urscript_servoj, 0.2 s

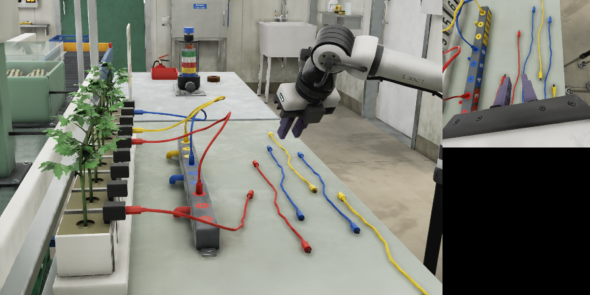R joints -69 82 79 104 65 81 55, 714 20 149, 0 -60 -80, -100 -1 0, 22. Torso joints 674. Base. Camera 1233 958 432, -35 -89 -29, -93 36 2
servoj([-1.2011, 1.4359, 1.3785, 1.8168, 1.1312, 1.4150, 0.9519])
rq_move(203)
set_torso([0.674])
set_base([0.000, 0.000, 0.0000])

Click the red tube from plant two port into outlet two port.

servoj([-1.0990, 1.4072, 1.4189, 1.6484, 1.1161, 1.6032, 1.3248])
